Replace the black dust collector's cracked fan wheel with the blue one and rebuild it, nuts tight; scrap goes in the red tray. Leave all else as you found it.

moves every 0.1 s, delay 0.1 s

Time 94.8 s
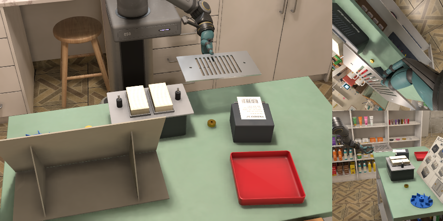C540 R543714579518479404505598480000t513533604i520544605m505545605e472656625

R512558509
R507555506
R504549504
R501538502
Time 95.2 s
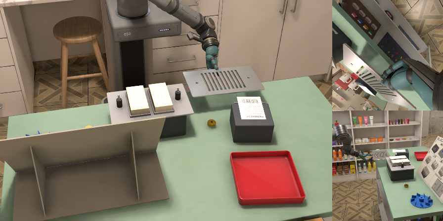C540 R549735583519479404506598480000t513533604i520544605m505545605e482669622

R499528501501499500500
R499516500506499501500
R498507500512499503500
R499500500516500504500
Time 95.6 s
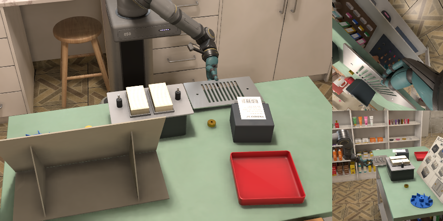C540 R550746583519481404505598481000t513533604i520544605m505545605e485676621

R499498500518500505500
R500498500519499505500
R500498500517499505500
R499498500512499503500
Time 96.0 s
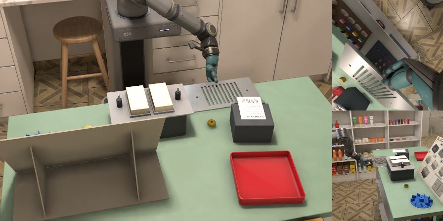C540 R549747583520497402501600497000t513534604i521544605m505545604e481673621

hold
R499498500503500501500
hold
hold
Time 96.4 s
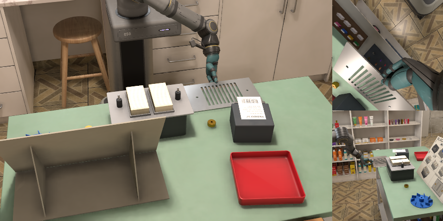C540 R549747583520511403498599511000t513535603i521545606m505545605e479671621

hold
hold
R500500500501500500500t503525487i496486494m499488494
R500499500502501500500t500499500i500499500m500499500
R500499500503501500500i500501500m500501500
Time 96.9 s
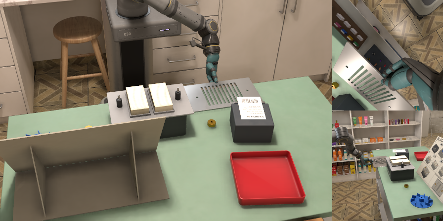C540 R550747584520512403497599512000t513534603i522546606m506546606e479671621

R499498500504501501500t499499499i499501499m499501499
R499497501505500501500t500499499i499502499m499502499
R499497503506500501500t500498499i499502499m499502499
R498497508t500492501i500508500m499508500
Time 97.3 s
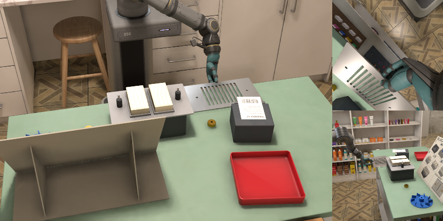C540 R549747584519516403497599515003t513532603i521548606m506549606e479670621

R496498514t500487501i500513499m500514499
R494497522t500483502i498519499m500519499
R493494527501500500500t500483501i499516500e496497500
R493489527503500501500i499509500m500508500e494492501
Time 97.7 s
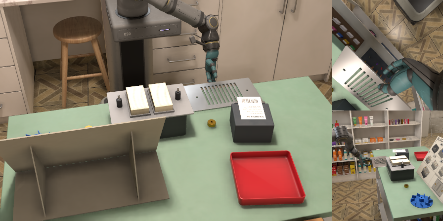C540 R548746588519519404496598519034t513518604i520565605m505565605e478669621

R494482524505500501500
R496475516505500501500
R498468508
R499461503
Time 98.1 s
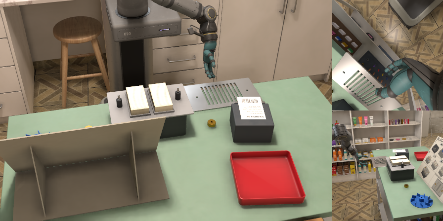C540 R547742595519523405496597523048t513510605i520570605m505570605e476665622

R500458500
R499468500
R499481500
hold
